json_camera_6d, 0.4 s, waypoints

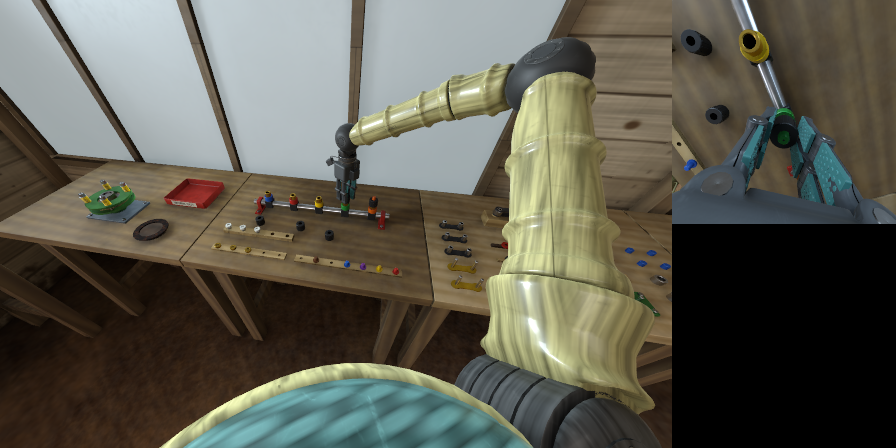R 39 -113 920, -1 72 69, 74 -46 49, 30. Head -22 43. Camera 667, 0 -73 -69
{"arm": {"position": [0.039, -0.113, 0.920], "rotation": [-0.675, -0.511, 0.531, 0.737, -0.463, 0.492], "gripper": 0.030}, "head": [-0.389, 0.755]}

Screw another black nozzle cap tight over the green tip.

{"arm": {"position": [0.039, -0.111, 0.922], "rotation": [0.149, -0.676, 0.722, 0.989, 0.104, -0.107], "gripper": 0.024}, "head": [-0.389, 0.755]}
